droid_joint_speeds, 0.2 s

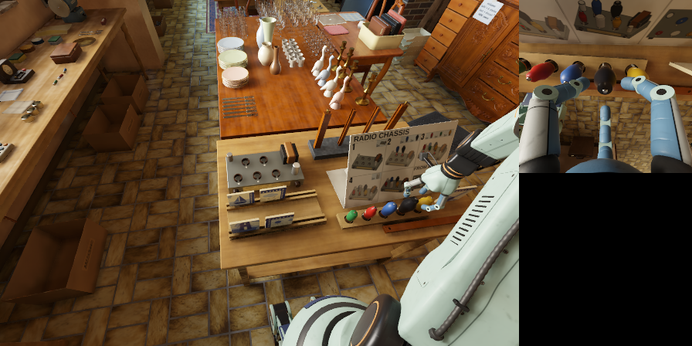R joints 50 37 100 9 39 60, 321 -395 134, 1 1 -100, -44 -90 -1, 53, tips 0 -35 147, 30 17 146, -30 17 146. Torso joints 288. Base. Camera 43 200 769, 58 -8 -81, -14 -99 0

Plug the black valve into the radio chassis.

[-0.01, 0.25, 0.01, 0.06, -0.26, -0.06, 0.62, 0.000, 0.000, 0.000, 0.000, 0.000, 0.000, 0.000, 0.000, 0.000, 0.000, 0.000, 0.000, 0.00]
